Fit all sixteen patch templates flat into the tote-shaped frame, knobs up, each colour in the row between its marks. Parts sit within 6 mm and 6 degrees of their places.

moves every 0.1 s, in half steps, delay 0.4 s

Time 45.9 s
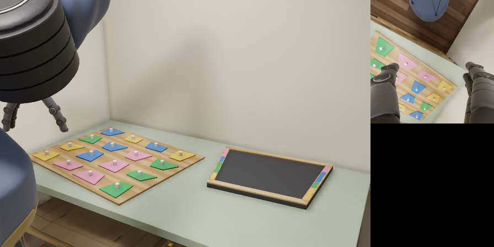C519 R383594522499600499401500510152t500408677i515590678m485590678e471448495

hold
hold
hold
hold
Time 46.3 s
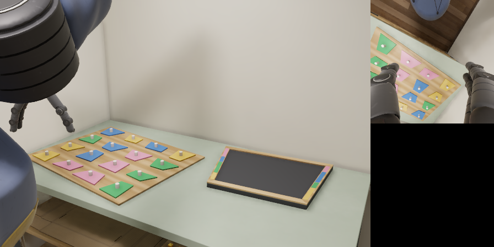C519 R385595524500600499401500510152t500408677i515590678m485590678e472449495

hold
hold
R496496498
R494496495
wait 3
B503499500
B510497501
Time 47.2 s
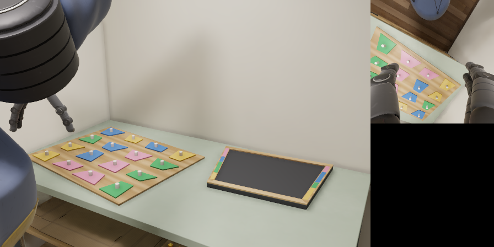C519 R385595524500600499401500510152t500408677i515590678m485590678e472448495

B520495503
B530492504
B537490504
B539490504
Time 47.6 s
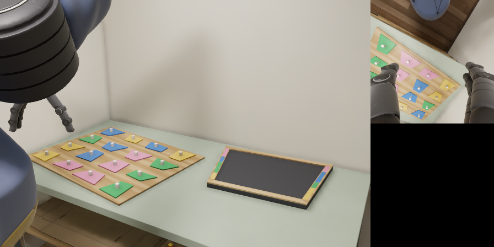C519 R385595524500600499401500510152t500408677i515590678m485590678e472448497

B538490504
B534491504
B526493503
R497494494 B516496502
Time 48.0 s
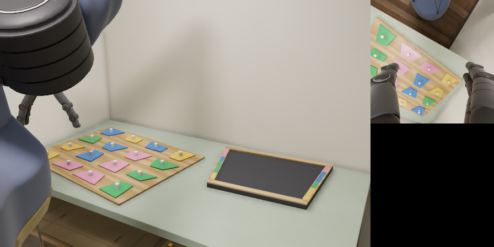C519 R388595538500600499400500509152t500408677i515590678m485590678e476449512

hold
hold
hold
hold
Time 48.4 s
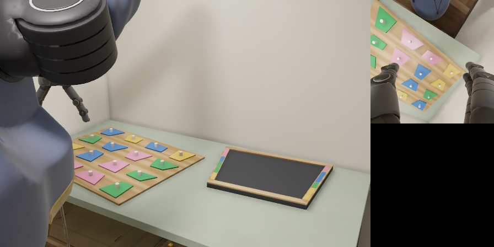C519 R391595550500600499400500508152t500408677i515590678m485590678e479448523

hold
hold
hold
R496496496
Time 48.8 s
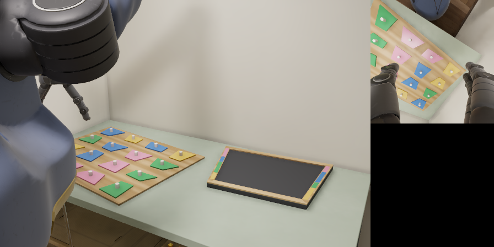C519 R391594550500600500400500508152t500408677i515590678m485590678e479448524

hold
hold
hold
R498498498
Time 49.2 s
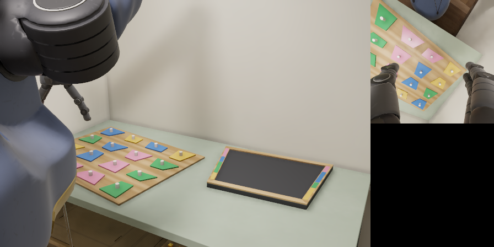C519 R391595551500600499400500508152t500408677i515590678m485590678e479448524

hold
hold
R498500498t500506500i500494500m500494500
R498502498t500512500i500488500m500488500
R498512500500504500500t500511500i500489500m500489500
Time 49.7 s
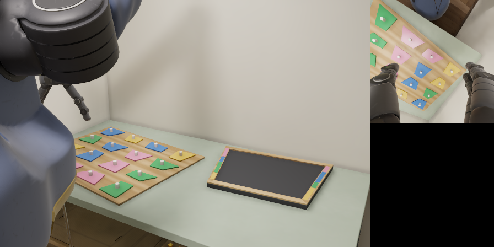C519 R391595551500600499400500508152t500408677i515590678m485590678e479448524

R498520502500506500500t500510499i500490499m500490499
R500530502500508500500t500507499i500489499m500489499
R500536502502508502500t500506500i500489500m500489500
R500542502502510502500t500506500i500488500m500488500e502538516
R500540502500510502500t500507500i500487500m500487500e501534514
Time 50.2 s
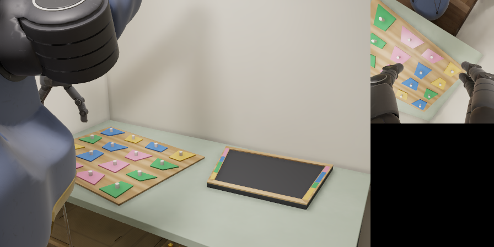C519 R391598551500600499401500510134t500421677i515577678m485577678e479451525

R500542502500510502500t500508500i500488500m500488500e501536514
R500542502500510500500t500508500i500488500m500488500
R500540502502510500500t500508500i500488500m500488500
R500542502502510502500t500509500i500488495m500488495
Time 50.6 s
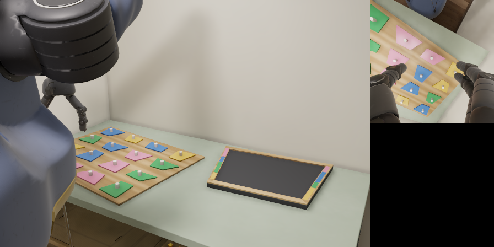C519 R391606552499600499402499517111t500429677i515563678m485563678e479457528

R500542502500510502500t500509500i500488490m500488490
R500542502500510502500t500510500i500487483m500487483
R500540504502510502500t500510500i500488487m500488487e499538512
R500540502502510502500t500511494i500489492m500489492e499534510
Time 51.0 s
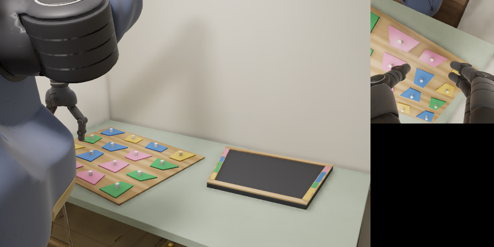C519 R392616553498600499403498525086t500439677i515548677m485548677e479465531

R500538502500510500500t500512488i500490497m500490497
R500538500500508500500t500512484i500494499m500494499
R500534502502508502500t500513487i500495500m500495500
R500530502502508502500t500510493i500496500m500496500
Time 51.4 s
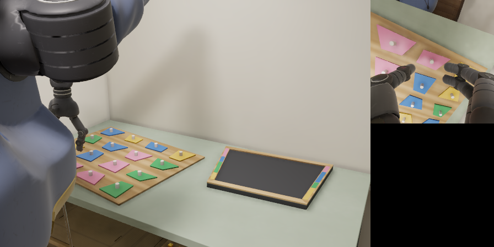C519 R392626554496600500405497532058t500452676i515532661m485532661e479473533

R500524500500506502500t500507497
R498516500500504500500t500505500
R498512500t500505500
R498506498500502500500t500504500
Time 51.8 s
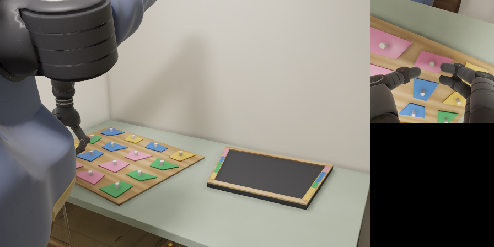C519 R393634555496600500408496538034t500468659i515525660m485525660e480480535

R498502498t500506498i500496499m500496499
Rt500501500i500499500m500499500e500498500
Rt500504498i500496498m500496498
R498498500t500500501i500502500m500502500
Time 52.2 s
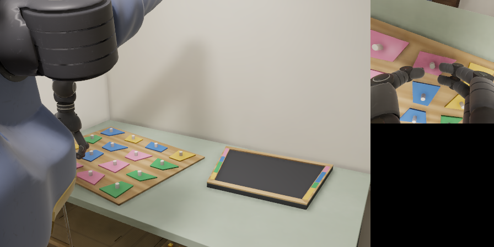C519 R393637555495600499409496540026t500474659i515523660m485523660e480483536

hold
hold
Ri500501501m500501501
hold
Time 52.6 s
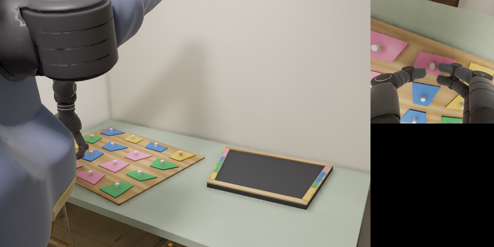C519 R392637555495600499409496541020t500477657i515520659m485520659e479483536

hold
R498508498502500500500t500505500i500495500m500495500
R498520500
R500526500i500495500m500495500
R498526500t500503500i500495500m500495500
R498516498t500503500i500495500m500495500
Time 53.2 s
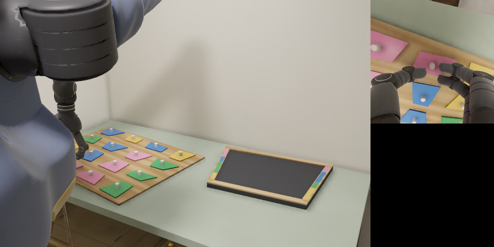C519 R392638555495600500409496541022t500477658i515522660m485522660e479483536

R498504496t500503500i500495500m500495500
R498498498t500503501i500500499m500495500
Rt500503500i500501500m500495500
Rt500498500m500495500
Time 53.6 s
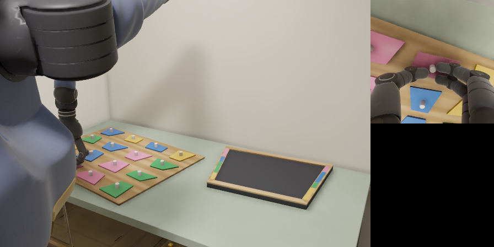C519 R393643555495600500409496541010t500483658i515516660m485515660e479488537

Rt500499500i500499500m500500499
Rt500501499i500497499m500500499
Rt500505498i500495498m500499498
R498496498t500506497i500495497m500497498
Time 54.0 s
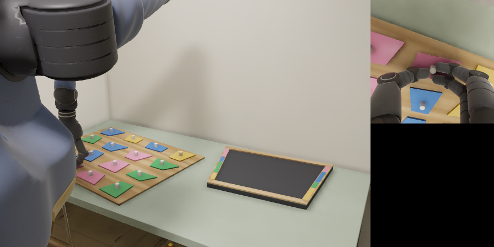C519 R393643555495600500409496541005t500485658i515516660m485510660e479488537

R498484498t500504498i500496498m500498499
R502470498t500503499e500480496
R518456498500500498500t500501500i500497499m500501501
R539452496
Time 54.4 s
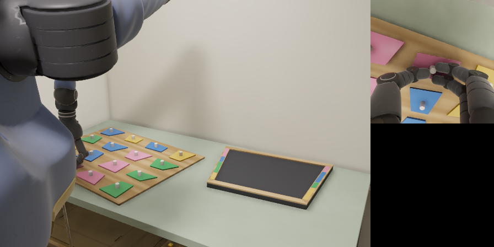C519 R393643555495600500409496541003t500486658i515515660m485509658e479488537

R571462495e571468477
R599480494500498500500t500502499i500496499m500500501e585480472
R619492495500496500500e600486465
R629498494e604490460
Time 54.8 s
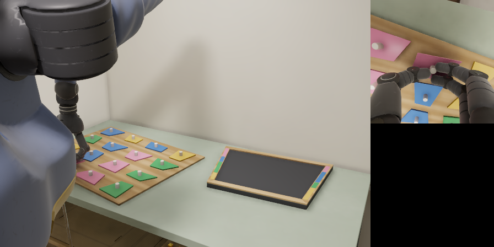C519 R397635555496600501409496541003t500486658i515515660m485508659e484481535

R631498493500496500500e605490454
R633496493m500499499e606492448
R633496493500498498500t500503499i500496498e600492445
R633496493500496498500e598496441
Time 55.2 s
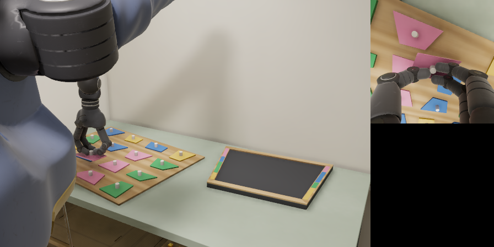C519 R422633554495600501408495539003t500486658i515515661m485508659e504476527

R633498493e592496439
R633498493498498498500e589498436
R633496495500498498500t500503498i500495498m500499500e583498434
R633498493500496498500t500504498e579500431
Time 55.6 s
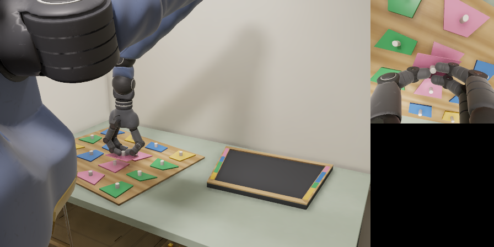C519 R451633553495600501407495536003t500486658i515515661m485508659e527474514

R633498493i500494497m500498499e575502431
R633496493500496498500t500505497e578512425
R633496495i500493497m500498499e578522421
R632498491500498498500e574536423
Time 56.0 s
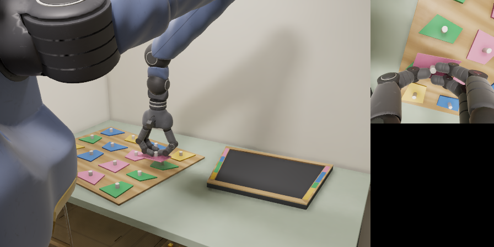C519 R481633552495600501406495534002t500486658i515515661m485507659e546472499

R629496494500498498500t500506497e568536424
R627496494500496498500m500499500e561542426
R627498492e566566418
R629498492500498498500e567586412
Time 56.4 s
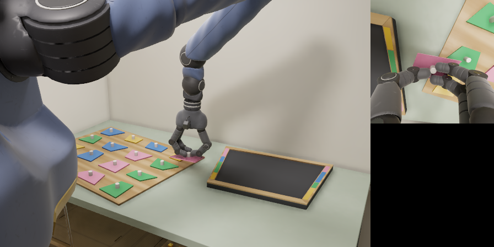C519 R513633550495600501405495531001t500486658i515515661m485505658e563476481

R633498493500496498500e556594419
R633498493e543590430
R633496493500498498500e529562445
R633496493500498498500e518540462
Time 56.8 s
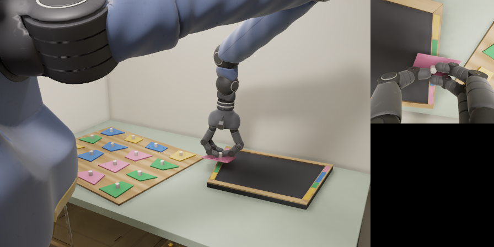C519 R538633549495600501405495529001t500487659i515515661m485505658e578489462

R629494494500496498500e510528477
R625496494e505520488
R619496495500498496500e502512496
R611496495500498496500e500508504
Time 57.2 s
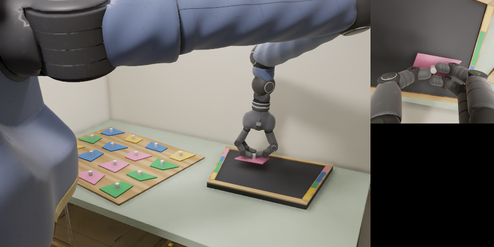C519 R568633548494600501404494527001t500487659i515515661m485504658e586503448

R595494497500498498500e497504514
R577496497500498498500e494502520
R557498497
R542500498500498498500t500505497
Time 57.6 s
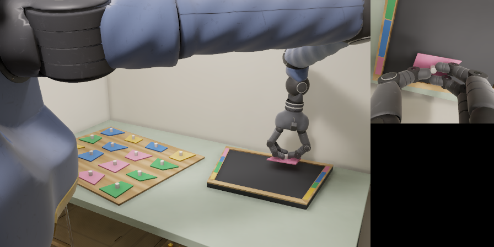C519 R598633546494600500403495525001t500487659i515515661m485504658e587505445

R528506499t500504498m500501501
R514512497t500502498i500494497m500502501
R504512498t500502499
R500510500502500498500
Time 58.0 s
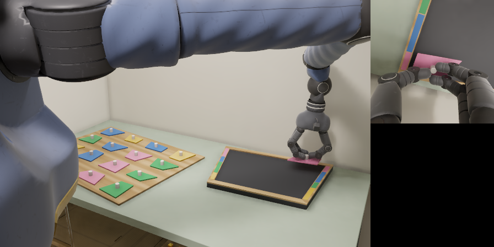C519 R609634546494600500403494523001t500487659i515515661m485504658e586506447

R498508500i500495498e499518508
R496506496e497522506
Re497514508
R498498498
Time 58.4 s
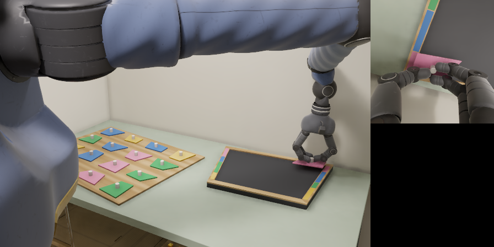C519 R611637546495600501403495523002t500486659i515515661m485506659e586507448

hold
hold
hold
hold
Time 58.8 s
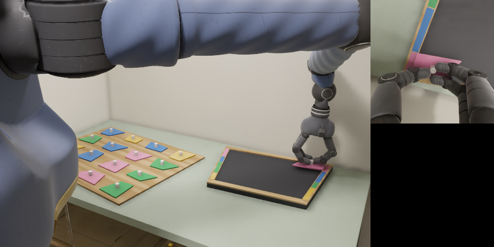C519 R611639546495600501403495523002t500486659i515515661m485506659e586509448

hold
R498494500
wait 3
R492496499496500498500
R486496499494502497500
R488500499496502498500t500503498
R494506497
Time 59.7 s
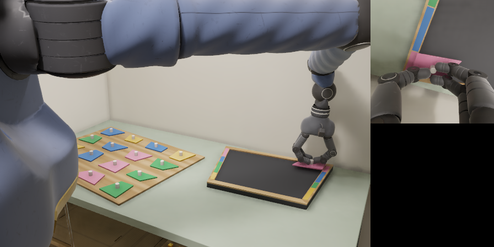C519 R611638546495600501403495523002t500486659i515515661m485506659e586509448

R500506498
R504502500
R502500500
R500500498
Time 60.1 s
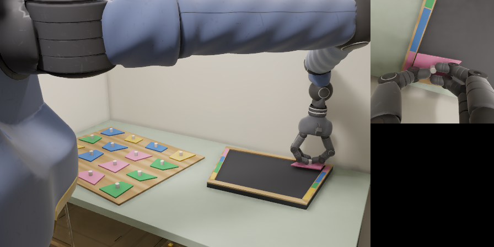C519 R610639546497600498403497524002t500486659i515515661m485506659e585509450

hold
R498496498
hold
hold
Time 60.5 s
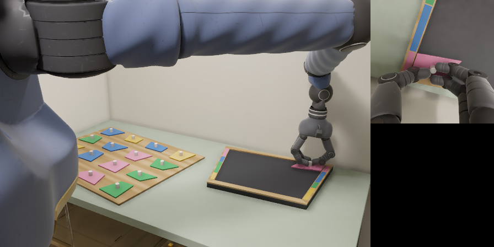C519 R611641547496600498403497524002t500486659i515515661m485506659e585510451

Rt500501499i500497499
R498494498t500499500i500499500
Rt500498500i500502500m500502500
R498492498t500497500i500503500m500503500
Rt500496500i500504500m500505500
R496492498t500493500i500507500m500512501
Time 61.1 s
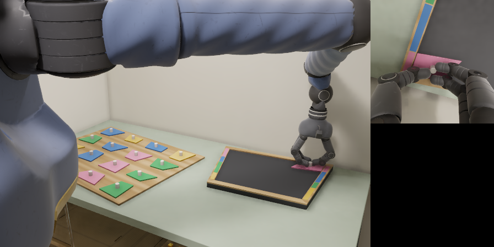C519 R611641547497600498403497524002t500486659i515515661m485506659e585510451

R496484498t500493500i500506499m500513501
R492476497i500504499
R478468496500502500500
R456466496500504500500
